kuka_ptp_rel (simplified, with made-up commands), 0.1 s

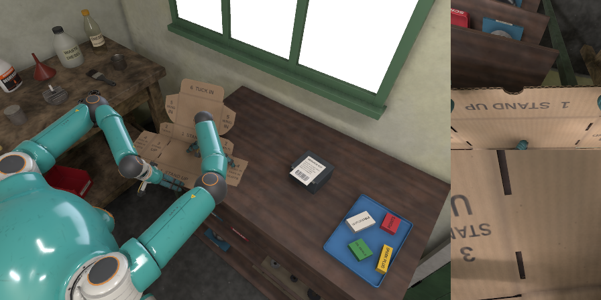R joints 108 26 -74 55 84 -82 -50, 627 6 817, 8 3 -100, -23 97 2, 126, tips 0 -102 125, 12 103 128, -12 102 129. L joints 107 44 -80 131 61 -100 32, 423 62 845, 45 12 -88, -21 98 2, 126, tips 0 75 145, 12 -74 146, -12 -74 146. Torso joints 395. Base. Camera 111 -556 1735, 48 45 -75, 64 -76 -4

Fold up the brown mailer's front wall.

; hold
